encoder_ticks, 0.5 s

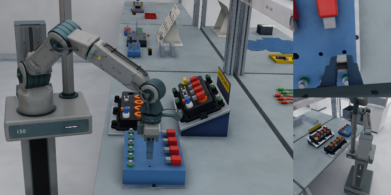R joints -16 51 32 74 -28 63 -24, 576 347 106, 0 -1 -100, 97 -26 0, 15. Torso joints 556. Base. Camera 1747 -28 780, -89 27 -36, 28 96 3
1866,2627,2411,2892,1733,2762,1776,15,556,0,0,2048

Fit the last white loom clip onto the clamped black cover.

1865,2481,2458,3093,1759,2719,1875,6,556,0,0,2048
